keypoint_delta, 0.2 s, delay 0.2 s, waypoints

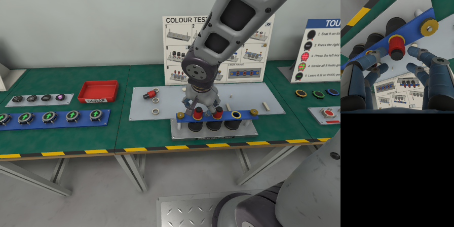R 110 417 373, 15 94 30, -88 -1 48, 39, tips 19 -28 147, 18 27 147, -18 27 147, -18 -27 147. Base. Head -4 51. Camera 546, 0 78 63, 100 0 0

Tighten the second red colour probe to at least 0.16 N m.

R509499511476506506462507462t499499500i500500500m500500499r500500499 B500500500
